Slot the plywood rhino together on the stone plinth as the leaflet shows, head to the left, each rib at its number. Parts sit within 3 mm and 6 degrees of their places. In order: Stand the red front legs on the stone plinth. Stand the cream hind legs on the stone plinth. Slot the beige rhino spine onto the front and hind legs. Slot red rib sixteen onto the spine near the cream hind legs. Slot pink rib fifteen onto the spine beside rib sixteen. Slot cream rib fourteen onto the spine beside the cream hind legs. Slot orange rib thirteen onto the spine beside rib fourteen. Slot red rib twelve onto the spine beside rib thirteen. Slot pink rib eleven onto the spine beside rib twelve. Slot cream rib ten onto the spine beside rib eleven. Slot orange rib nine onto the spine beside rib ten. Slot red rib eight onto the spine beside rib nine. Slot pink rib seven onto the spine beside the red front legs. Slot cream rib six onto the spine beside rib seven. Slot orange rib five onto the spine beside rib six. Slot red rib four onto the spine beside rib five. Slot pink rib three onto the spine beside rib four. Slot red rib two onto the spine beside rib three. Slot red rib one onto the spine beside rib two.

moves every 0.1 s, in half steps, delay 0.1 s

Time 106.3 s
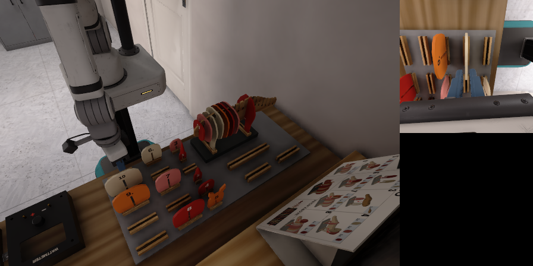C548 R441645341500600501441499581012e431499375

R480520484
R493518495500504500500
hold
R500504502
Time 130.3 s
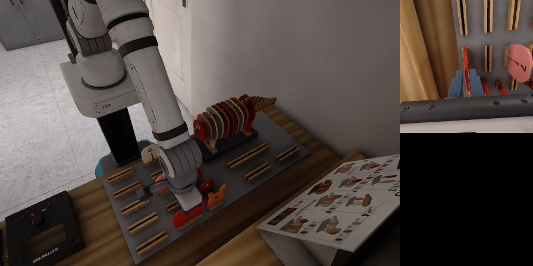C548 R491648313499600501447499585012e457520363

R500514500
R500524500
R500528500
R500528500
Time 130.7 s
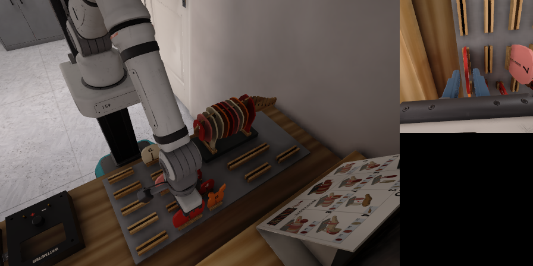C548 R491651313499600501447499585024e457522362

R500526502
R500520502
R500512500
hold
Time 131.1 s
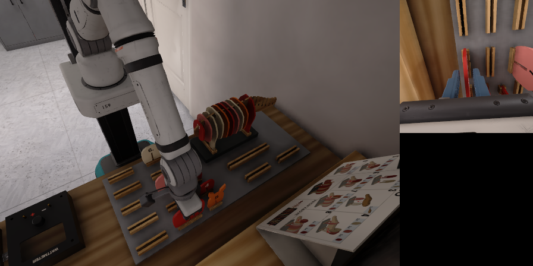C548 R491656313499600501447499585024e459525360

hold
hold
R500498500500500500476
hold
R500500500
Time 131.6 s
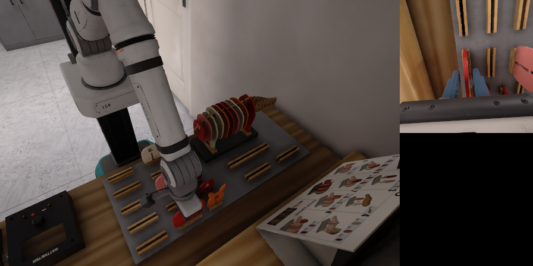C548 R491657313499600501447499585019e459525360

hold
hold
hold
R500496500
R500490500
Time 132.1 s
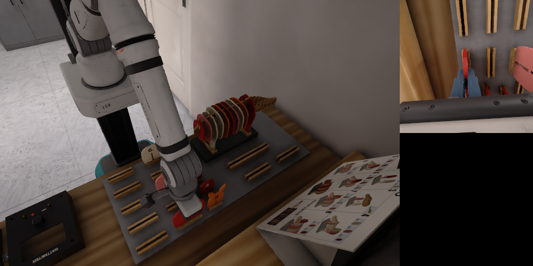C548 R491657313499600501447499585005e459525359

R500478502500498500500
R500464502
R500446502500490500500
R503430506500480500500
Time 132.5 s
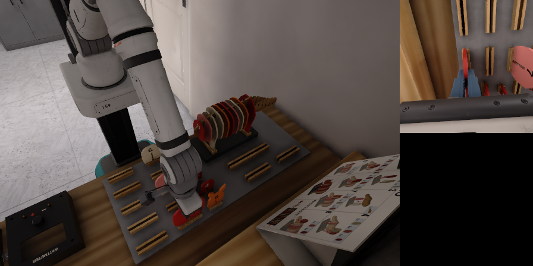C548 R491653313499600501446499584005e458523361

R508416515500472500500
R516408528500468500500
R526408543500466500500
R533414554500464500500
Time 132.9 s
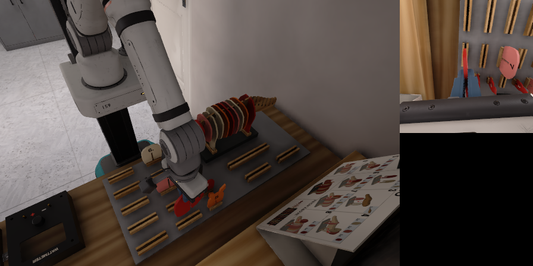C548 R493636316500600501431499573005e454512369

R539424566500462502500
R542434573502462502500
R546442579502464500500
R549452585502464500500
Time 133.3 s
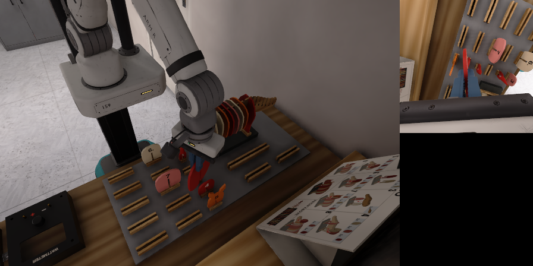C548 R501620329499600500414499551005e453503383

R552460588500462500500
R554466590500462500500
R554472590502464500500
R554476592502464500500
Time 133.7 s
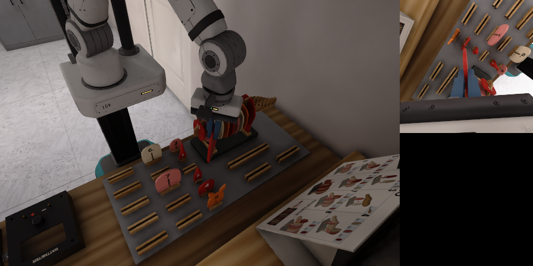C548 R512611348499600500403499526005e454497395

R554480592500464500500
R554482594500464500500
R554484594502462500500
R556484592502462500500
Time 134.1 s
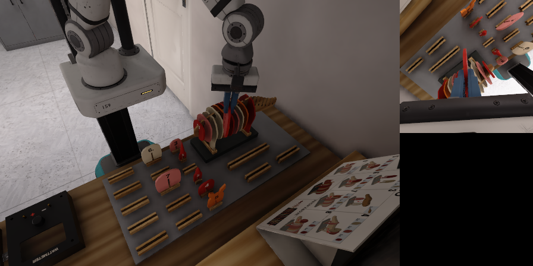C548 R523607367498600500400498499005e456496404

R556486592502464498500
R554490594502464500500
R554492592500464500500
R552498588500466500500
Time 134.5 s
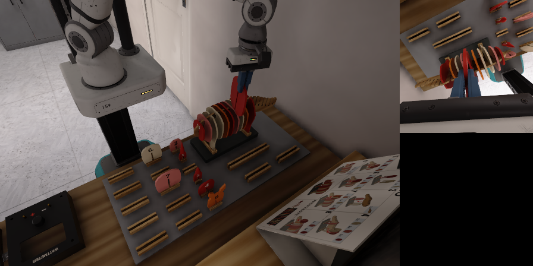C548 R535604387499600500404499472005e460496412

R544504575502470500500
R534512560502474500500
R523518539500482498500
R513518521500490498500
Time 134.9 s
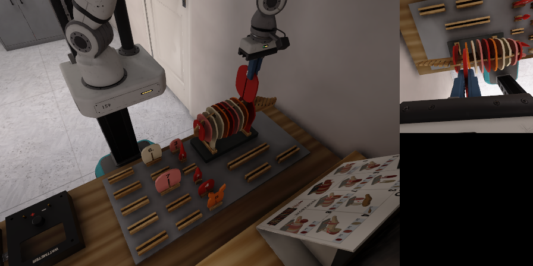C548 R543604402498600500412498453005e466499418

R503512506
R500506500
hold
hold
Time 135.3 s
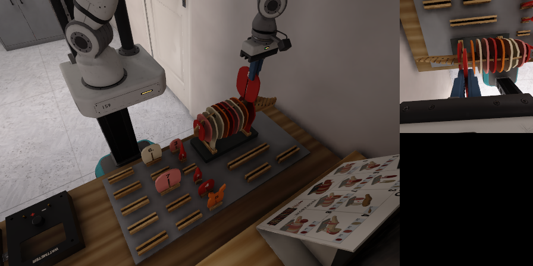C548 R546607406499600500415499447005e468500419

R500498500500498500500
hold
hold
R500502500
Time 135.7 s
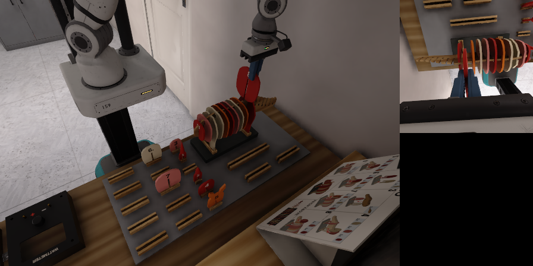C548 R546607406499600500416499446005e468500419

R500508500
R500518500
R500528500
R500534500
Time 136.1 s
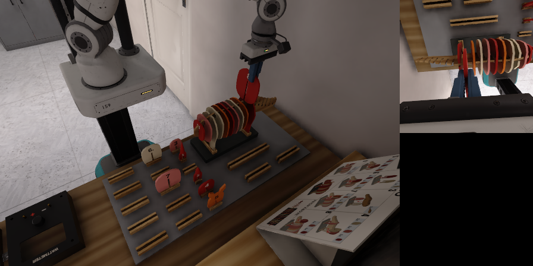C548 R546609406499600500416499446005e469500418

R500538500
R498536500
R500534500
R500538500
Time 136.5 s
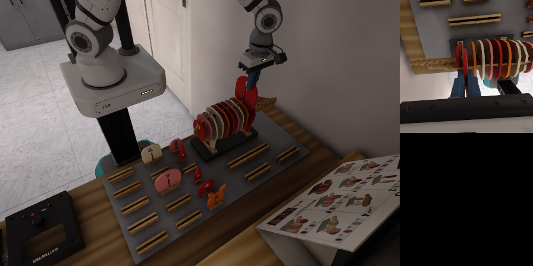C548 R546618406499600500416499447005e472503418

R500544500
R500546500
R500544500
R500538500
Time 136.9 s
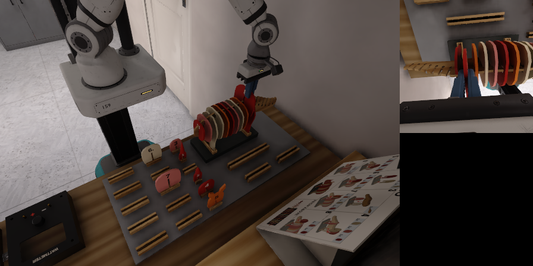C548 R546627406499600500415499447005e477506417

R498534500
R500534500
R500534500
R500528500
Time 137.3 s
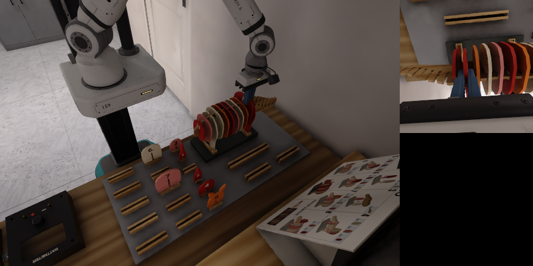C548 R546635406499600500415499447005e481510416

R498522500
R500512500
hold
hold
R500504500500500500510
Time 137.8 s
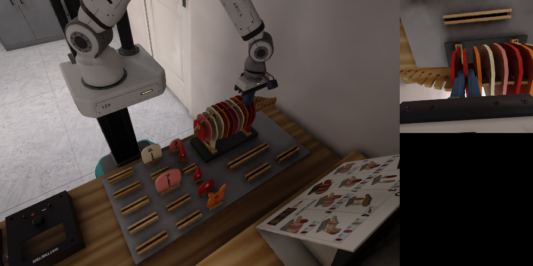C548 R546638406499600500415499447005e483512416

R500504500500500500507
hold
hold
R500494500
R498482500
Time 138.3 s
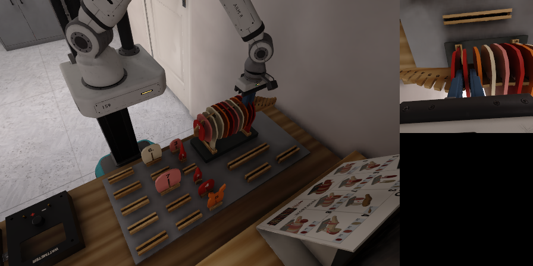C548 R546639406499600500415499447012e483513416

R498466500500502500500
R500450498500504500500
R486446488500512500500
R466452470500524500500
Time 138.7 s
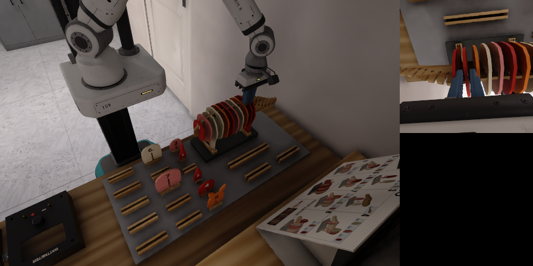C548 R545633406499600500415499448012e480509417

R448468454500532500500
R439484445500536500500
R436496444500536500500
R434502442500536500500
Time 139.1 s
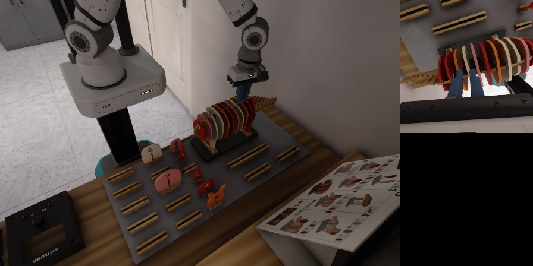C548 R538626399499600500407499464012e471503413

R434504442500536500500
R434508442500538502500
R436508444498538502500
R436510444498536500500
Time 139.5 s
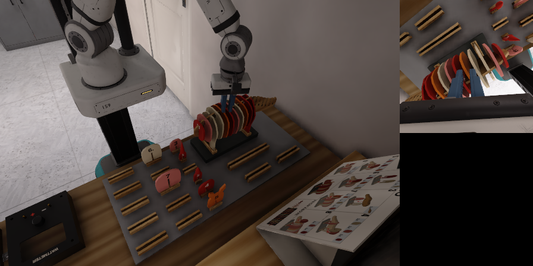C548 R522626385499600501400499494012e464499407

R434512442500536500500
R434514442500536500500
R436514442500538500500
R436514444500538500500
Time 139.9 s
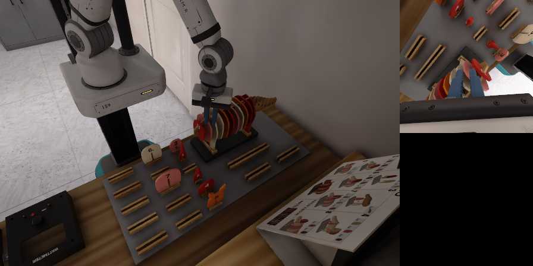C548 R508629373499600501402499521012e458498401

R434516444500536502500
R434520444498536502500
R436522444498536500500
R439522445500536500500
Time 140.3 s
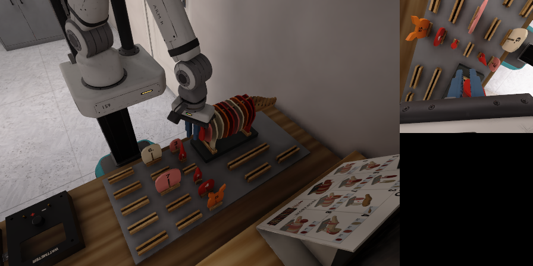C548 R496632362499600501410499543012e454498394

R439526445500536500500
R439530445498538500500
R443536451498536502500
R450542456500534502500
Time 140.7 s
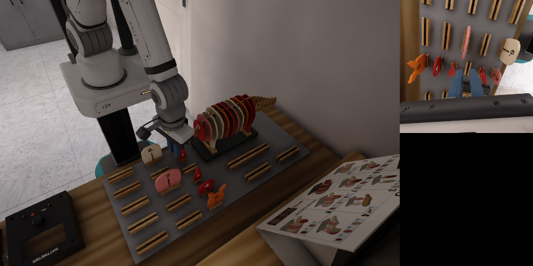C548 R482638349500600501427499569012e450500385

R461546467500528500500
R477544479498524500500
R489536491498516500500
R496526497
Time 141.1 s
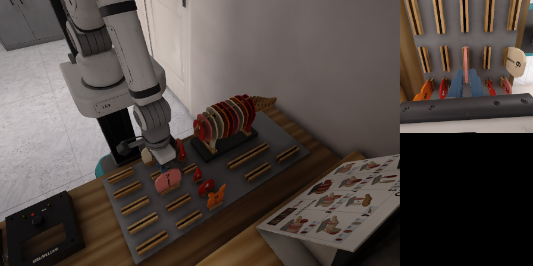C548 R473647342499600501444499583012e450506375

R498516500
R500506500500500500500
hold
hold
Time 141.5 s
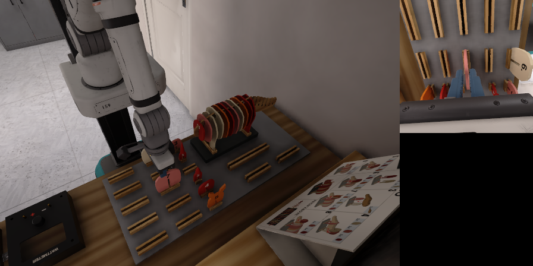C548 R473651341499600501447499585012e451508373

hold
R500506502500500500512
R500514502
R500524500
R500528500
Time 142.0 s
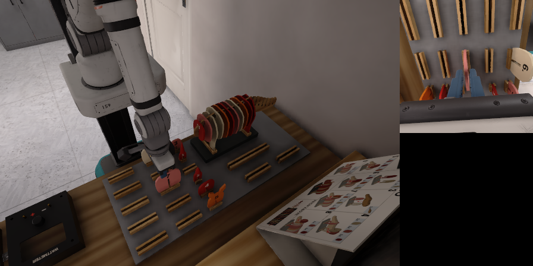C548 R473653341499600501447499585017e452509372

R500528500
R500526500
R500520500
R500512500
